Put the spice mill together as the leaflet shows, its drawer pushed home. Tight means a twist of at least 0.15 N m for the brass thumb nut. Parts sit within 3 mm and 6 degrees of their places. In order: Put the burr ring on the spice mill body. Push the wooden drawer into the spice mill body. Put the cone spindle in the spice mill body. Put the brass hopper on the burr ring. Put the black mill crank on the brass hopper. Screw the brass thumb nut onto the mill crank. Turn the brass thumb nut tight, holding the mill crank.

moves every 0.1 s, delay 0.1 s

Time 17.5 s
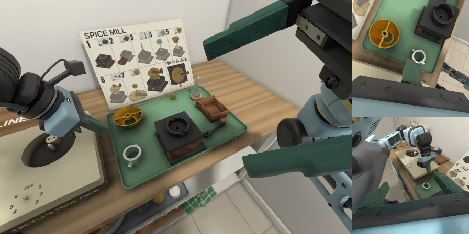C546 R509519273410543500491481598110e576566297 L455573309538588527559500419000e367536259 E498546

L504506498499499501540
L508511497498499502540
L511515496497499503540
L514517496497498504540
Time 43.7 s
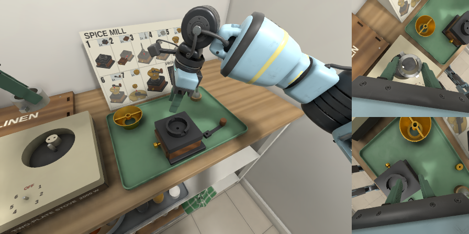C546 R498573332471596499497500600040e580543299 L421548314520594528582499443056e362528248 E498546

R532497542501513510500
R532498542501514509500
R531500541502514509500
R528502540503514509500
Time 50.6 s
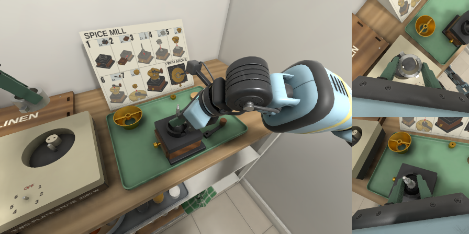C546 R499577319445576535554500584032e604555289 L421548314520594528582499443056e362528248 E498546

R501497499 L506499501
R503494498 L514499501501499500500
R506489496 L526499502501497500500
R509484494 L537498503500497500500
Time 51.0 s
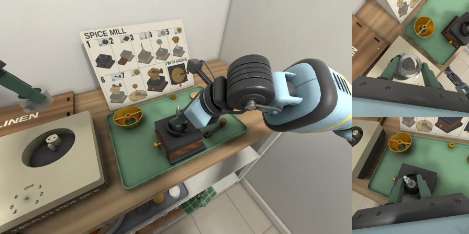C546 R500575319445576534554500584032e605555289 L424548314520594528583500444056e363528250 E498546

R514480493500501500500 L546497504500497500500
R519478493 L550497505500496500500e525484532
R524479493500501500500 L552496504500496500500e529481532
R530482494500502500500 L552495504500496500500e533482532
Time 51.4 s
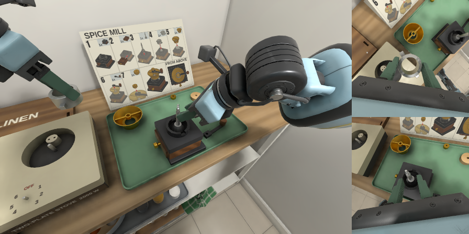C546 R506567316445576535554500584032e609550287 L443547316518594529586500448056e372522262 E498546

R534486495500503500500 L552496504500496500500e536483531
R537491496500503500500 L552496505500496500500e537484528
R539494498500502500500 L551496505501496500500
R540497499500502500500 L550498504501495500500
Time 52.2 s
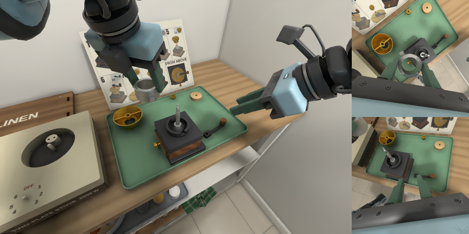C546 R538559313449576539561500579032e633547263 L488546319514594531592500461056e407510285 E498546

R521498499 L531522503501496500500e529502510
R512498499 L520528502501497500500e518507508
R505499500 L509532501
L503533500
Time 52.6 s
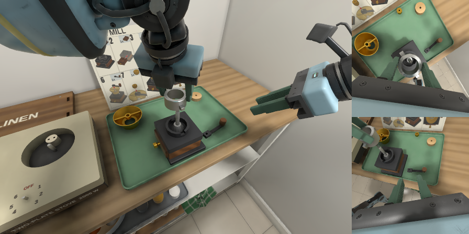C546 R548559313449576540562500578032e638546254 L502555321511594533594500467056e420511290 E498546

L500532499
L499528499
L499520500
L500512500
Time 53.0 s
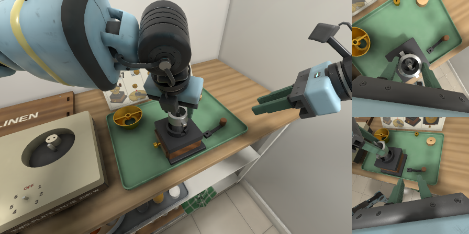C546 R549559313449576540562500578032e638546253 L503569321511594533594500467056e420518292 E498546

L500505500
hold
hold
hold
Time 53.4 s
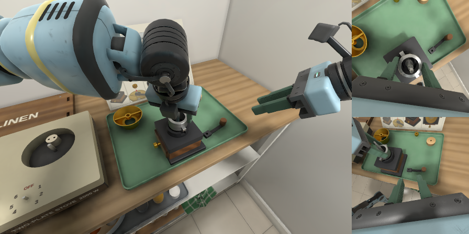C546 R549559313449576540562500578032e638546254 L503573321511594533594500467056e420520293 E498546

L500502500
L500504500500499500500
L500505500
L500505500
hold
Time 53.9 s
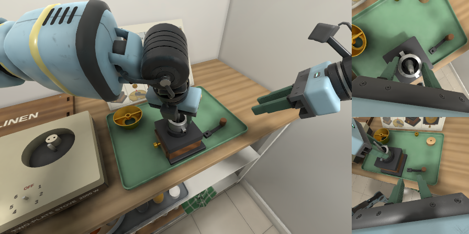C546 R549559313449576540562500578032e638546254 L503575321511594533595500468056e421521293 E498546

hold
hold
L500503500
L499506500
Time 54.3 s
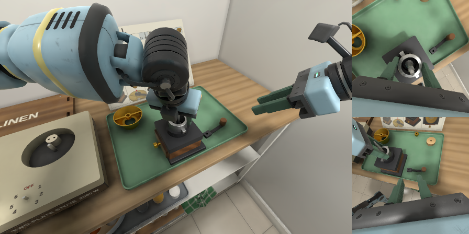C546 R549559313449576540562500578032e638546254 L503576321511594533595500468056e421521293 E498546

L499507499
L500505499
L500503500
L500501500
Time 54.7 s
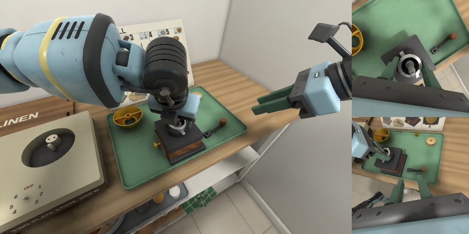C546 R549559313449576540562500578032e638546254 L503579321511594533595500468056e420523294 E498546

hold
hold
L500501500500500500517
hold
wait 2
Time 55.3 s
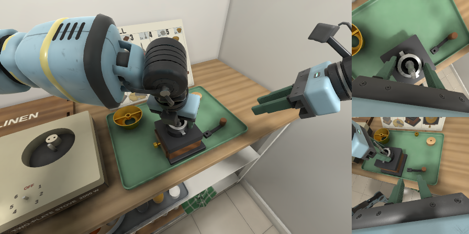C546 R549559313449576540562500578032e638546254 L503579321511594533595500468073e420523294 E498546

L500498500
L500495499
L499490498
L498484496
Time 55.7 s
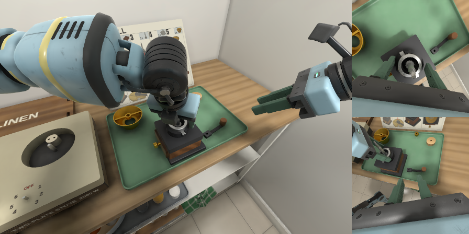C546 R549559313449576540562500578032e638546254 L503578321511594533595500468073e420523294 E498546

L497477496500502500469e496486495
L495471498500504500500e491484493
L489468501501506499500e485488492
L483468504502510499500e477491490
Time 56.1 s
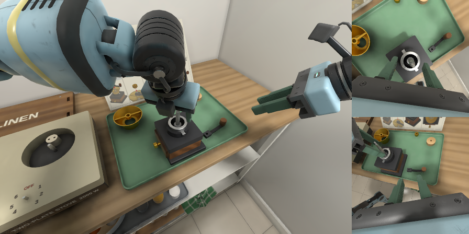C546 R549559313449576540562500578032e638546254 L501568320512594533594500465054e418517292 E498546

L476474508503513499500
L471484511503514498500
L467496514502514498500
L464506516502514498500
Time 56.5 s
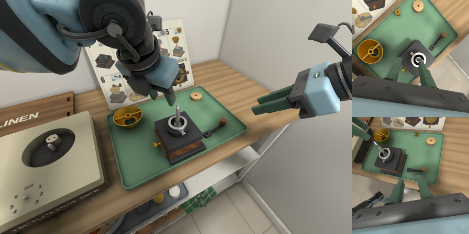C546 R549559313449576540562500578032e638546254 L491557323520592533586500449042e406516287 E498546

L464513516502513498500
L464518517503513498500
L465520517503513498500
L466523517502513498500e475521485
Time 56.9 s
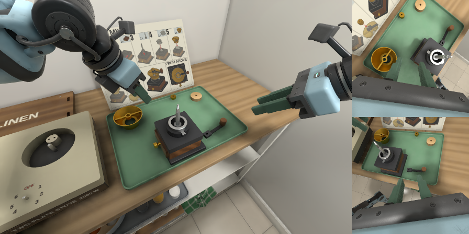C546 R549559313449576540562500578032e638546254 L476562330530590531574499432042e390526281 E498546

L469526516502513498500e478519485
Re501498499 L472529515502514498500
L476529514502514498500
L482527512502512497500
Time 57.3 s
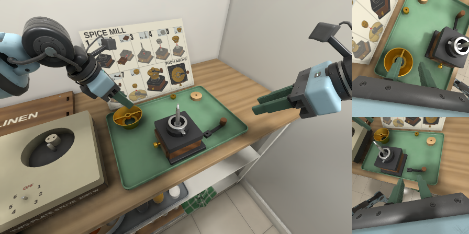C546 R549558313449576540562500578032e639545253 L462573337538588527558500419042e381535275 E498546

L488524508501510498500
L494516505501507499500
L498508502
L499503500500501500500
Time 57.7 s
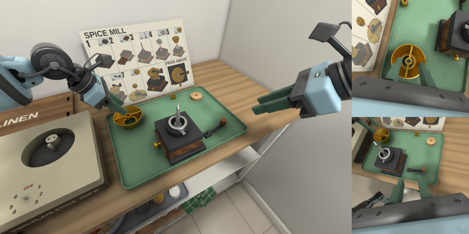C546 R549558313450576540562500578032e639545253 L456583341545586522545500411042e378542273 E498546

hold
hold
hold
L502504501
L503510501
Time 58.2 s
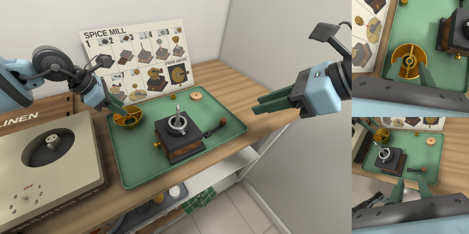C546 R549558313449576540562500578032e639545253 L455584341545586522544500410042e378542273 E498546

L504516502
L505520503
L505519503
L504516502
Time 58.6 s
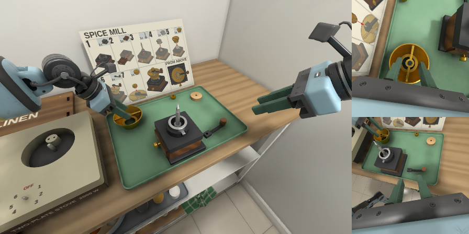C546 R549558313449576540562500578032e639545253 L457590342545586522544500410042e379545274 E498546

L502510501
L501507500
L501503500
hold
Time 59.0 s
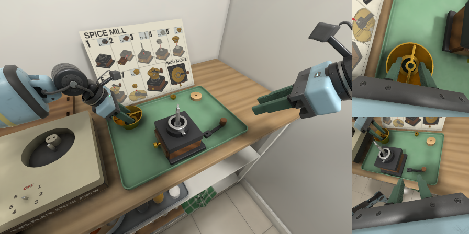C546 R549558313449576540562500578032e639545253 L458596343545586522544500410042e380547275 E498546

hold
L500500500500500500460
hold
hold
hold
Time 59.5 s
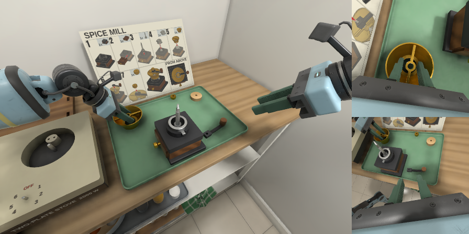C546 R549558313449576540562500578032e639545253 L459596343545586522544500410026e380547275 E498546

hold
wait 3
L500497500
L501492500500499500500
L502486500501496500500
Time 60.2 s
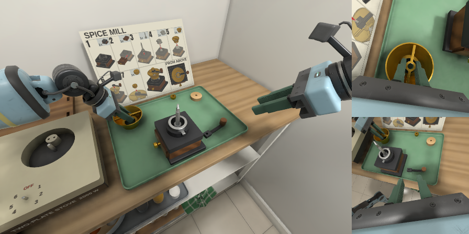C546 R549558313449576540562500578032e639545253 L459596343545587522544500410022e380547275 E498546

L504481499500493500500
L506478498500489500500
L509476497500486500500e501483501
L512476495500484500500
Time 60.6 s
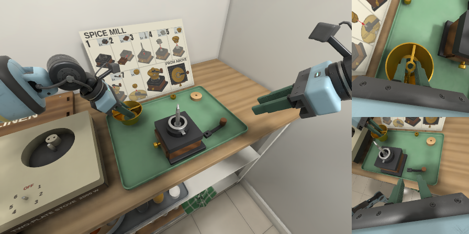C546 R549558313449576540562500578032e639545253 L460588342543586527554500416022e380544275 E498546

L514475494500483501500
L515475494500483501500
L517474493500484500500
L518475492500484500500
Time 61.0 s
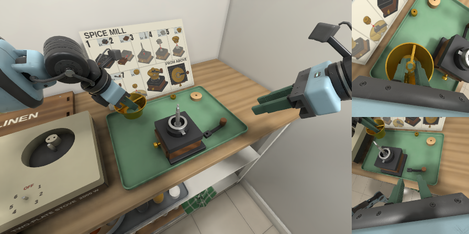C546 R549559313449576540562500578032e639545253 L466577340534587537573500432022e383536278 E498546

L519475491500483500500
L520475491500483500500
L521475491500483500500
L521476490500483500500e525476510
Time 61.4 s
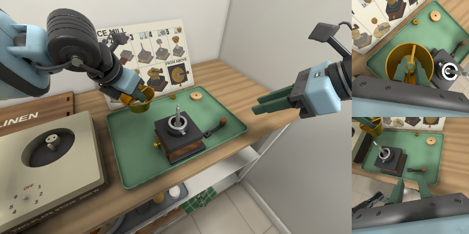C546 R549559313450576540562500578032e639545253 L474566336524587544588500452022e391528282 E498546

L521477490500484500500e527476509
L521479490500484500500e527478508
L521480490500483500500
L520481489501483500500
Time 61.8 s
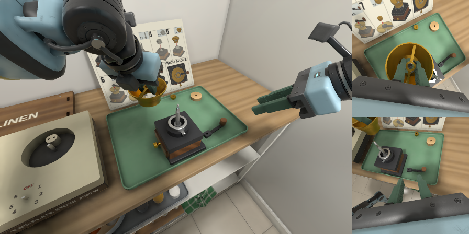C546 R549559313450576540562500578032e639545253 L484556332512587549597500475022e403518286 E498546

L520484490501484500500
L519487490500484500500
L517490490500483500500
L516493491500483500500
